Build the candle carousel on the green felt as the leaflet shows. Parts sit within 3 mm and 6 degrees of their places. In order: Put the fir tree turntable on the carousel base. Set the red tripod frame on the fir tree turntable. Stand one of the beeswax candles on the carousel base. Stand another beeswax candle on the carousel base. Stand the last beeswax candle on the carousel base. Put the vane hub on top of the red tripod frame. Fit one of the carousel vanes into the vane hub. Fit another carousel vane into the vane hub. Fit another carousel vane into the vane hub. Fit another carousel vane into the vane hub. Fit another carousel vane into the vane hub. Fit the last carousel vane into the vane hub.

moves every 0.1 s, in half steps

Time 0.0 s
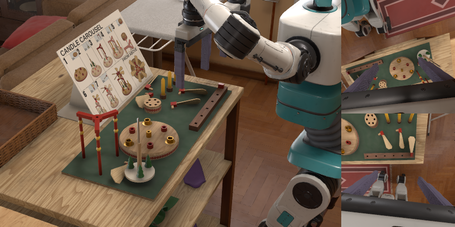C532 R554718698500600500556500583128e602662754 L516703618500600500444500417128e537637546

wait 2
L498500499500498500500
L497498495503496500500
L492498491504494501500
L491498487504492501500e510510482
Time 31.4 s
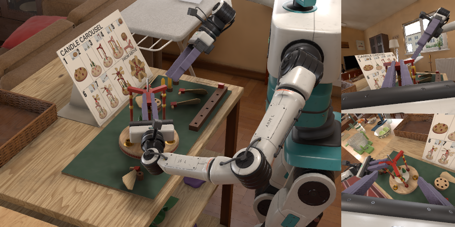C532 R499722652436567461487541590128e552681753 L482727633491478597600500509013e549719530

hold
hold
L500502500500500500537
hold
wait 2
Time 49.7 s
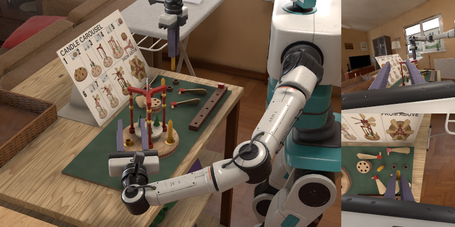C532 R502740728500600501553499585013e568677767 L472720584491478597600500509050e548710525

R471470409e440480451
R470480403e444478446
R470490400
R469494399
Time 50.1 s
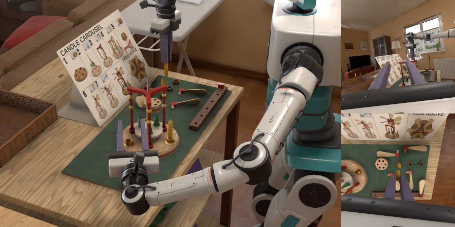C532 R495736707501600501553499585013e555673755 L472720584491478597600500509050e549711525

R467500400
R467508400
R467512400
R469516402
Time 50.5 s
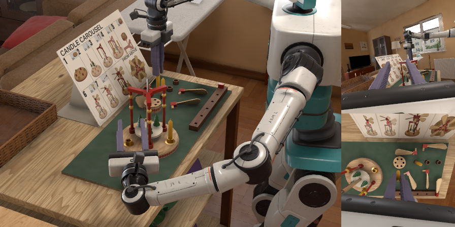C532 R488737685501600501553499585013e543673738 L472720584491478597600500509050e549711525

R470520403
R470526406
R473532416
R478536428
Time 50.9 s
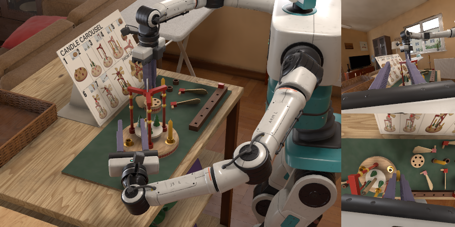C532 R482744665501600501553499585013e536676719 L472720584491478597600500509050e549711525

R483536449
R489532467
R493522483
R497514492
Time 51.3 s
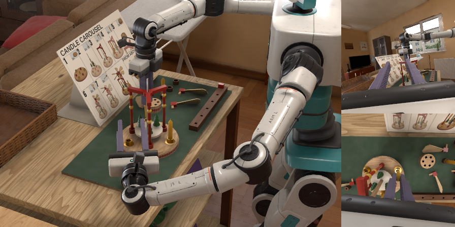C532 R480750659500600501553499585013e535680710 L472720584491478597600500509050e549711525

hold
hold
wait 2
R500500500
R500504503498500499500
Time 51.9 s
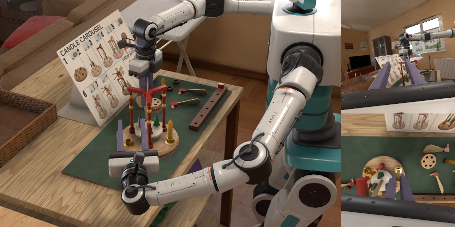C532 R480750659500600500553500585013e535680709 L472720584491478597600500509050e549711525

R500508503
R500510500498500499500
R500510500
R500510500
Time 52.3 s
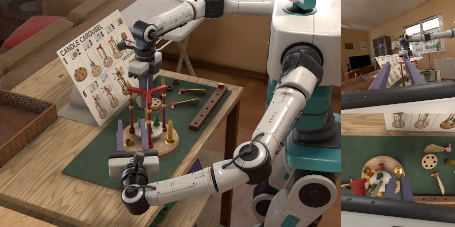C532 R480752659501600500553500585013e535681710 L472720584491478597600500509050e549711525

R500510500
R500510500
R500510500
R500510500
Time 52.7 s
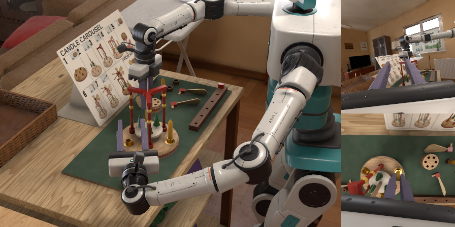C532 R480754659501600500553500585013e535683710 L472720584491478597600500509050e549711525

R500510500
R500510500
R500510500
hold
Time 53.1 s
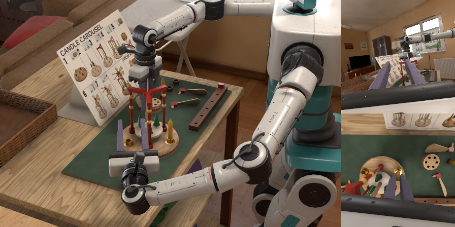C532 R480756659501600500553500585013e535683709 L472719584491478597600500509050e549711525

R500500500
hold
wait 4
R500500500500500500522
hold
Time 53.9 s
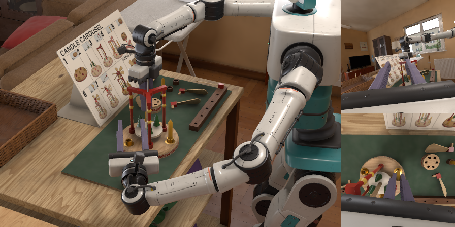C532 R480756659501600500553500585013e535683710 L472720584491478597600500509050e549711525

hold
hold
hold
hold
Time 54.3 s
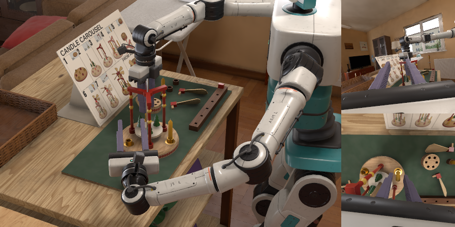C532 R480756659501600500553500585035e535683710 L472720584491478597600500509050e549711525

hold
R500496500 L505498512498502493500
R500490500 L513494527495504485486
R500480500 L526490546488508471500
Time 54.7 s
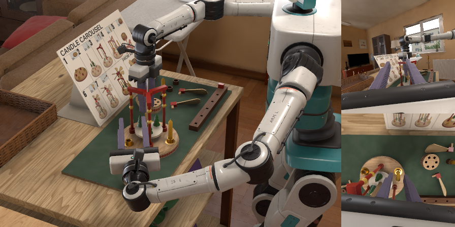C532 R480755659501600500553500585035e535683710 L473719587492480598600495508050e550709523

R502468501 L536488565486510459500
R505456507 L545486579482510450500
R511448515 L550484586479510445500
R522446532 L548482589477508444500
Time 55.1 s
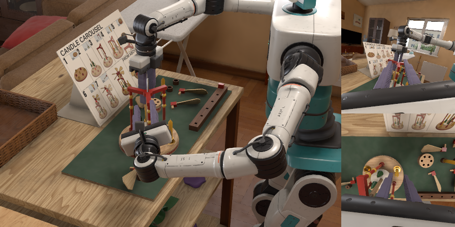C532 R481746660501600500553500585035e535678712 L482716603495496600592460503036e556699517

R535450551 L546482590477504444500
R546460566 L544484593477502444500
R555470577 L541484593477500444500
R558480582 L535484594476498442500
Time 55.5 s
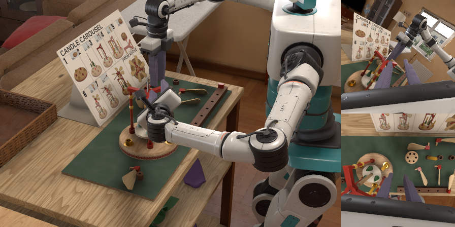C532 R490737674500600500553500585035e540673731 L492712623499514599567427511036e555694516

R557486584 L531486596475494444500
R557488584 L528488596473492445500
R559490585 L525490596475488447500e433486540
R559492585 L521492598475486447500e424472548
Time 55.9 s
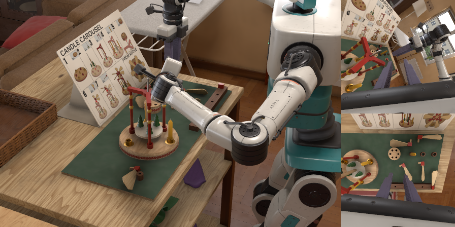C532 R503734692500600499553501585035e551672750 L498710644503533594532410530036e543693523

R560494584 L518496598473484445500e417468563
R560494584 L513500598472480447500
R556492582 L507502599472478450500
R552492574 L504508599471476451500
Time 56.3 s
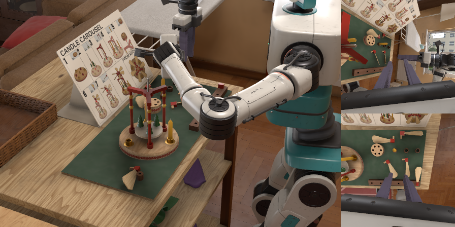C532 R516732710500600499553501585035e566673766 L501709666508549587492414550036e525685539

R544492565 L500514598470474453500
R532494546 L496520597470472453500
R520496528 L490526594470470455500
R508498512 L485534590468468457500
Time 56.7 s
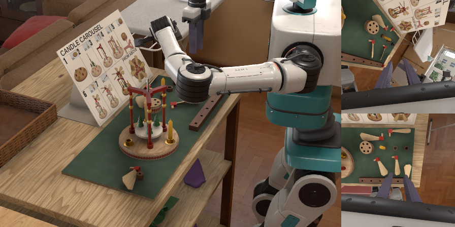C532 R523731721501600499553500585035e577674772 L501714688512565575454437562036e513675565

R502500504 L484544586469466460500
R500500500 L482554579467464461500
L478564571468462464500
L479576561469460465500
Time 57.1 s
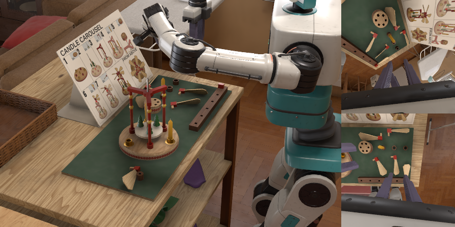C532 R524730721501600500553500585035e577674773 L497725705515578560424470558036e510671593

L479584548469462468500
L484584534474466475500
L490578523480474483500
L495566512488484490500
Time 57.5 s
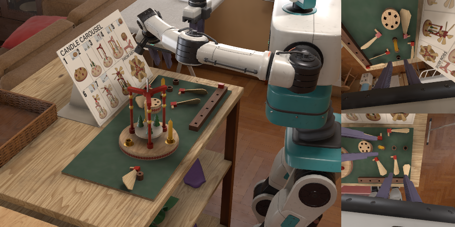C532 R524730721501600500553500585035e577674772 L494743713518586548409497541036e515678614

L495552506494492495500
L496534502498496499500
L499520502
L499510502
